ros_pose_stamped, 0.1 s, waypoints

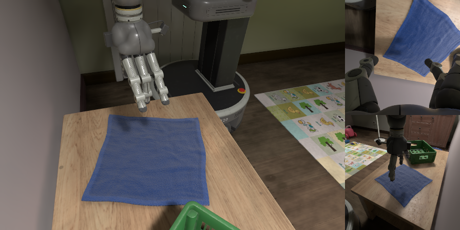R 460 425 190, 0 1 -100, -12 99 1, 125, tips 0 -77 176, 30 124 157, 0 72 178, -30 124 157. Camera 561 939 534, -29 -68 -67, -93 37 3
pose: {position: {x: 0.4599, y: 0.4249, z: 0.1895}, orientation: {x: -0.059, y: 0.998, z: 0.003, w: 0.000}}
gripper: {position: 0.1252}
thumb: {thumb_x: 0.0000, thumb_y: -0.0770, thumb_z: 0.1761}
index: {index_x: 0.0303, index_y: 0.1244, index_z: 0.1569}
middle: {middle_x: 0.0000, middle_y: 0.0716, middle_z: 0.1780}
ring: {ring_x: -0.0303, ring_y: 0.1245, ring_z: 0.1569}

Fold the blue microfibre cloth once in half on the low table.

pose: {position: {x: 0.5084, y: 0.3844, z: 0.1595}, orientation: {x: -0.125, y: 0.992, z: 0.008, w: 0.000}}
gripper: {position: 0.1025}
thumb: {thumb_x: 0.0000, thumb_y: -0.0681, thumb_z: 0.1763}
index: {index_x: 0.0303, index_y: 0.1242, index_z: 0.1573}
middle: {middle_x: 0.0000, middle_y: 0.0557, middle_z: 0.1781}
ring: {ring_x: -0.0303, ring_y: 0.1242, ring_z: 0.1573}
